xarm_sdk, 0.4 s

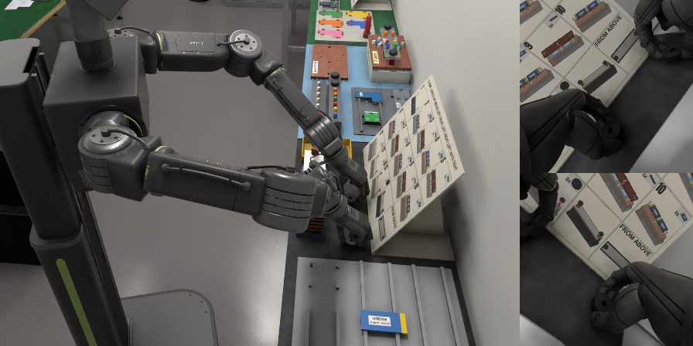R 568 -155 11, 0 0 -100, 96 -29 0, 24, tips 13 19 104, 20 56 105, 5 57 105, -8 35 47, -18 35 43. L 614 -9 13, 0 0 -100, -85 52 0, 24, tips 12 -19 104, 20 -56 106, 5 -56 105, -8 -35 48, -18 -34 43. Base. Camera 205 -932 899, 14 76 -63, 98 -18 -1
right.set_servo_cartesian([568.3, -154.8, 11.5, 179.9, 0.1, 72.9])
right.set_gripper_position(257)
right.move_thumb(12.7, 19.5, 104.2)
right.move_index(19.9, 56.2, 105.0)
right.move_middle(5.0, 56.6, 105.4)
right.move_ring(-8.2, 35.3, 47.3)
right.move_little(-18.1, 34.6, 43.1)
left.set_servo_cartesian([614.2, -9.4, 13.2, -179.9, -0.1, -121.5])
left.set_gripper_position(253)
left.move_thumb(12.0, -19.0, 104.4)
left.move_index(20.1, -55.5, 105.8)
left.move_middle(5.4, -55.6, 105.4)
left.move_ring(-8.2, -34.8, 47.5)
left.move_little(-18.2, -34.5, 43.2)
base.move(0.0, 0.0, 0.0)

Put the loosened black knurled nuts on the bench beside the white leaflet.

right.set_servo_cartesian([568.6, -155.5, 12.6, 179.9, 0.1, 72.9])
right.set_gripper_position(303)
right.move_thumb(12.6, 16.4, 104.7)
right.move_index(20.1, 58.9, 105.4)
right.move_middle(5.0, 59.2, 105.8)
right.move_ring(-8.4, 34.9, 47.5)
right.move_little(-17.7, 34.6, 43.0)
left.set_servo_cartesian([614.4, -9.4, 12.9, -179.9, -0.1, -121.5])
left.set_gripper_position(297)
left.move_thumb(11.9, -16.8, 104.3)
left.move_index(20.2, -57.6, 105.6)
left.move_middle(6.0, -57.5, 105.3)
left.move_ring(-8.2, -33.8, 47.5)
left.move_little(-18.0, -34.5, 43.2)
base.move(0.0, 0.2, 0.0)
